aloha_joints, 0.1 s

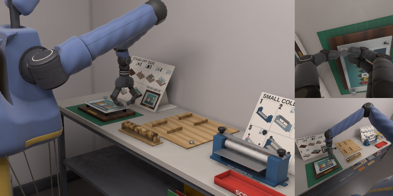R joints 113 7 -122 101 -58 17 21, 717 90 59, 0 0 -100, -95 32 0, 24, tips 0 -24 158, 15 23 160, -15 22 160. Torso joints 694. Camera -678 -1639 766, 64 71 -29, 74 -67 1
[1.976, 0.124, -2.126, 1.761, -1.013, 0.303, 0.368, 0.16, 0.000, -0.024, 0.158, 0.015, 0.023, 0.160, -0.015, 0.022, 0.160, 0.694]

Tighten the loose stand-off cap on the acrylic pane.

[2.015, 0.100, -2.179, 1.769, -0.948, 0.328, -0.060, 0.16, 0.000, -0.025, 0.158, 0.015, 0.023, 0.160, -0.015, 0.022, 0.160, 0.694]
